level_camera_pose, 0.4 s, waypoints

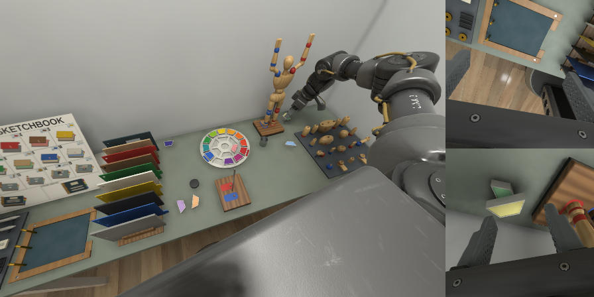R 345 566 656, -25 95 18, -59 0 -81, 57. L -569 330 109, 0 100 0, 91 0 42, 110. Base. Head -25 53. Camera 639, 0 80 60, 100 0 0
R586641414475595518441500419057 L358583277500600500591500542110 B500500500 E500500

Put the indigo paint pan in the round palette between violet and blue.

R569642379475595517445500417057 L358582277500600500591500542110
